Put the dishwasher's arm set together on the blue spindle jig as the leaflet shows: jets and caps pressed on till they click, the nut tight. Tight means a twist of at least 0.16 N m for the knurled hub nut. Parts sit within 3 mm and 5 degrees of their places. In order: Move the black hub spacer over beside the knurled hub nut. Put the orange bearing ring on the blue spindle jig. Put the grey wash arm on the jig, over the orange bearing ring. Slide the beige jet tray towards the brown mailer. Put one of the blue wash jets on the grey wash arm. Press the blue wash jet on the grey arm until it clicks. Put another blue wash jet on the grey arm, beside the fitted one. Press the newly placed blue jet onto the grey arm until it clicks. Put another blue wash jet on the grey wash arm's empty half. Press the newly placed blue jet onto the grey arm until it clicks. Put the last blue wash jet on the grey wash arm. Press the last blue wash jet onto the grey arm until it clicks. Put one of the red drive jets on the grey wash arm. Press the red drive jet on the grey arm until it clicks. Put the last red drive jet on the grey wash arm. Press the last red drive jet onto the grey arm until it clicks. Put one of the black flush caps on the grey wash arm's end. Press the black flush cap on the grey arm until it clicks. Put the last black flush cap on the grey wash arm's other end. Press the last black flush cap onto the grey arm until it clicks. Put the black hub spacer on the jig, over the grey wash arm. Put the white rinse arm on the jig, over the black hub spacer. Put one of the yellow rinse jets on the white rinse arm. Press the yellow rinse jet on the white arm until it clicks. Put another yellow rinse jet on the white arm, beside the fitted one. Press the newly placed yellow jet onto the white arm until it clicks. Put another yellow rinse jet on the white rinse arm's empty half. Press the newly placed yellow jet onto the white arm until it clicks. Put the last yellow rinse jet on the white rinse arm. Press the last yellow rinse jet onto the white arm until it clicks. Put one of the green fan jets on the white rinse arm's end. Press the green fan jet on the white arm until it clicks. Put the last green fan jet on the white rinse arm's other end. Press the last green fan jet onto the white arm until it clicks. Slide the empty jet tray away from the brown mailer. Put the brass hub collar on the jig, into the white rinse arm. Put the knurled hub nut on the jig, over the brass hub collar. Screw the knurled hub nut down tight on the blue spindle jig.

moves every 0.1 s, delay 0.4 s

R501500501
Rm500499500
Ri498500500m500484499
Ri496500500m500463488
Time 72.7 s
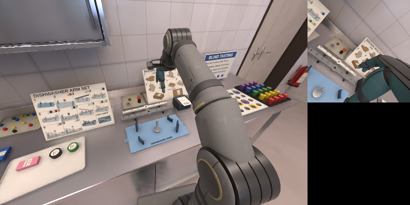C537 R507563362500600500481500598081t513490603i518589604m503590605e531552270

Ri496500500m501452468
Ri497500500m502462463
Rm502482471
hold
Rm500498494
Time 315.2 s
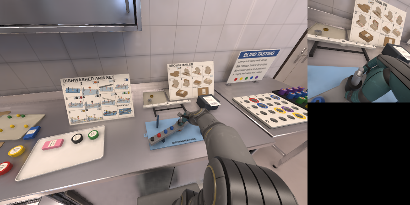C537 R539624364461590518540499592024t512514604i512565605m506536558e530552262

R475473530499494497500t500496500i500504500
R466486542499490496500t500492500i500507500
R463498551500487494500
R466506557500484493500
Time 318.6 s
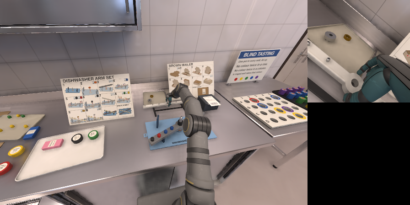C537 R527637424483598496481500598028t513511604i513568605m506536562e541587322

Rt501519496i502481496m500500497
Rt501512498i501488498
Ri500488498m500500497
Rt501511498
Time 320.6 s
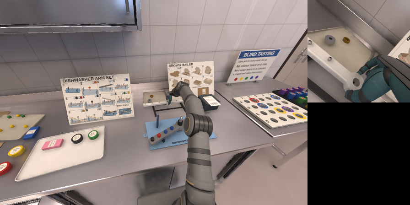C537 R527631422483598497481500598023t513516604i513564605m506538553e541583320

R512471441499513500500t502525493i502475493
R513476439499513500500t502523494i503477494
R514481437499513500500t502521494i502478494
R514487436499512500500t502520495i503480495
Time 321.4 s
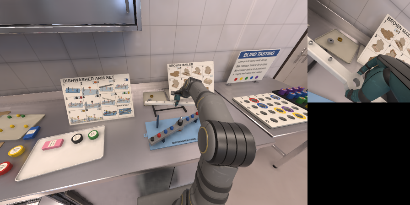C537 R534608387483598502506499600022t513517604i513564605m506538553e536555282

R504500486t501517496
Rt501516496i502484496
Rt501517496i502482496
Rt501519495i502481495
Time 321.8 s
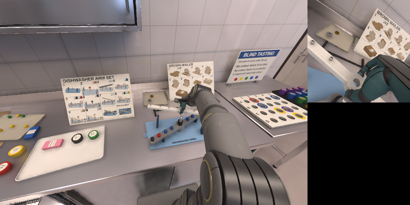C537 R538606368483598504517499598022t513516605i512564605m506538553e529552263

R500499501t501522495i502479495
R499503501499500499500t501523494i502478494
R498510502499499498500t502524494i502477494
R498517502t502523494
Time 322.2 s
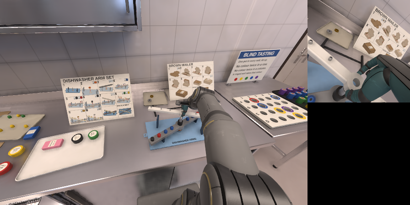C537 R539606364483598504519500598022t513516604i513564605m506538553e528553260

R499521501499499499500i502478494
R500522501t502522494
R500521500t502521495i502479495
R500519500t502520495i502480495
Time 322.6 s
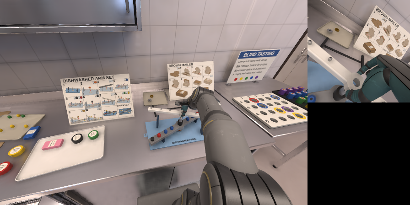C537 R539607364484599503519500598022t513516604i513563605m506538553e528553260

R500517501
R500513501t501519495i502481495
Ri502481496
hold
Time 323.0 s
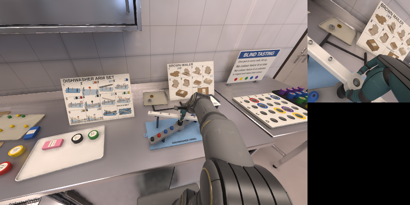C537 R539614364485599502518501598022t513516604i513563605m506538553e529552262

hold
hold
Rt501518496i502481496
Ri502482496
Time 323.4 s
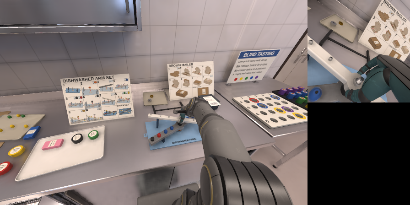C537 R538619364485599502518501598022t513516604i513564605m506538553e529552263

R500500502
Rt501517496i502483496
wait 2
Rt501509499i501492499
Rt500501500i500501500
Rt500499500
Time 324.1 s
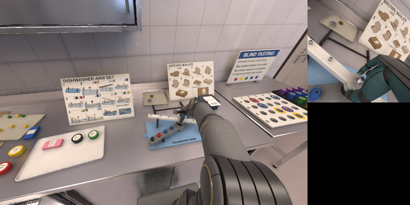C537 R538619364485599502518501598022t513516604i513563605m506538553e529552263

Rt500499500i500502500
Rt500499500i500502500
Rt500498500i500503500
Rt500491499i500508500m500499504
Rt500492500i500506500m500499506
Rt500494500m500499507
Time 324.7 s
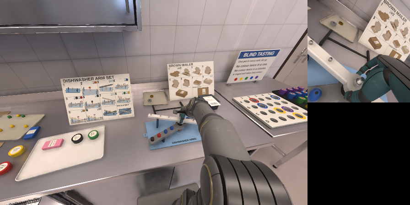C537 R538619364485599502518501598026t513513605i513565605m506538553e530552263

Rt500499500m500500505
Rm500500504
hold
Rm499500503
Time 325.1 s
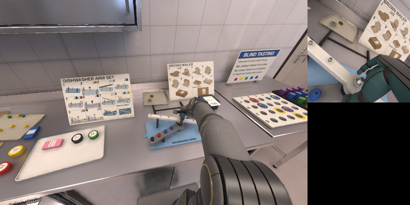C537 R538619364485599502518501598036t513506604i513572605m506536557e530552263

hold
R500494501
R499482501m500501501
R490473508
R474471518
R459474528t500506500i500494500m500500499
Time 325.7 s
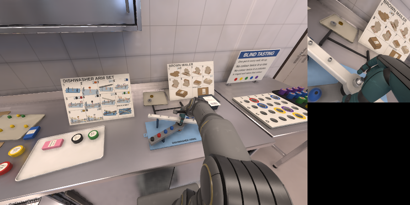C537 R538619364485599502518501598036t513506604i513572605m505536563e529552263

R450478534t500511500i500489500
R451482533t500512500i500488500
R457486529t500508500i500493500
R469490521t500506499i500494499m500500499
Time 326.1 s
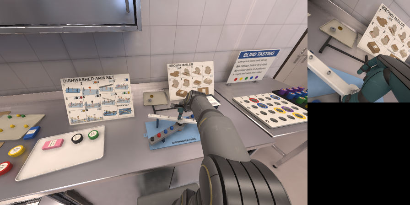C537 R533611368485599502518501598036t513506604i513572605m505537563e529552263

R483494512t500499500i500498500m501500500
R493497505t500503500i500497500
Rt500505499i500494499
Rt501517496i502483495m500500497
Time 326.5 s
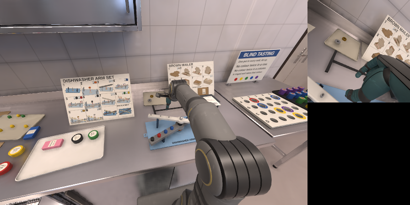C537 R518605378485599501518501598019t513517604i513561605m505537562e531553272

Rt499500500i499500500m499500500
Rt500505499i500496499m499500499
Rt499493502i498510503m500500502 B500503500
B500509500
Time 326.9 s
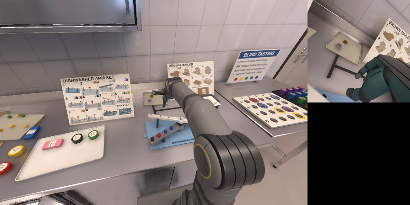C537 R515604380485599502518501598012t513521604i513556605m506537562e531553276

Rm500500501 B500515500
Ri500502500 B500521500
B500527500
B500533500
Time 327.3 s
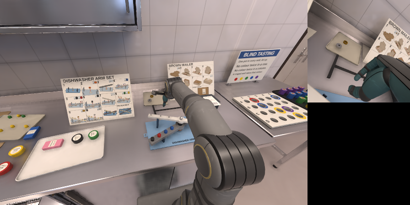C537 R515604380485599502518501598010t513524604i513555605m505537562e530553275

B501539500
B501544500
B500549500
B500554500
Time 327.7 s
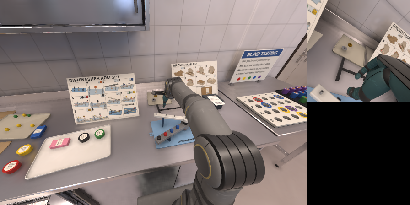C537 R515604380485599502518501598013t512522604i513557605m505537562e532553276

B500558500
B500561500
B500565500
B501568500
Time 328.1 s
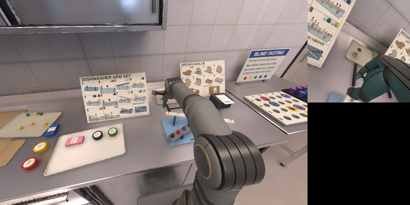C537 R515604380485599502518501598013t512521604i513557605m505537562e531553276

B501570500
B500572500
B500573500
B500574500
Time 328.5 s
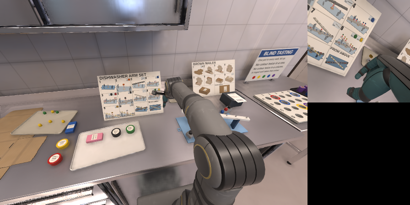C537 R515604380485599502518501598013t512521604i513557605m505537562e534553276

B501574500
B501573500
B500572500
B500572500
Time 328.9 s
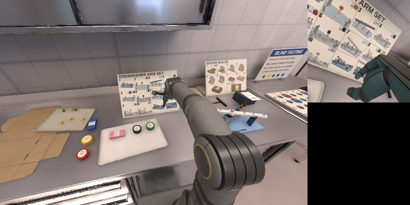C537 R515604380485599502518501598013t512521604i513557605m505537562e535553276

B501570501
B501567501
B500564500
B500560500
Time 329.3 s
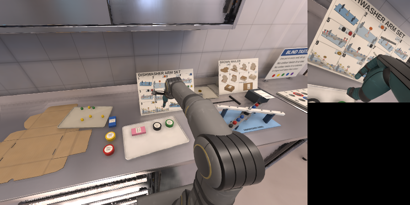C537 R515604380485599502518501598013t512521604i513557605m505537562e535553276

B500556500
B500552500
B500548500
B501543500
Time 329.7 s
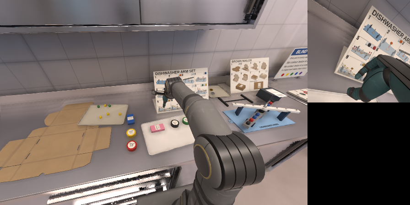C537 R515604380485599502518501598013t512521604i513557605m505537562e531553276

B501537500
B500531500
B500526500
B500520500
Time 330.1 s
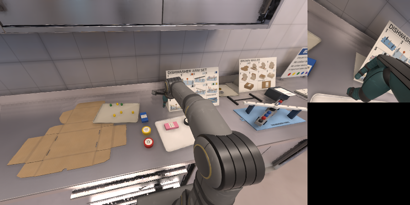C537 R515604380485599502518501598013t512521604i513557605m505537562e534553276

B500513500
B500507500
hold
hold
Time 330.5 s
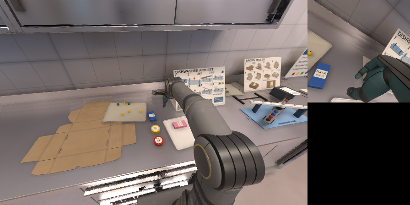C537 R515604380485599502518501598013t512521604i513557605m505537562e532553276

hold
R491504505500499500500
R480509510500498499500
R466516517500495498500
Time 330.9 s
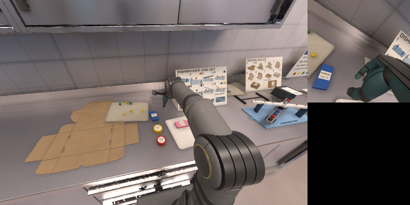C537 R515604380485599502518501598013t512521604i513557605m505537562e531553276

R457520521500493497500
R451523524500492496500
R448523525501491496500
R447524525501490496500
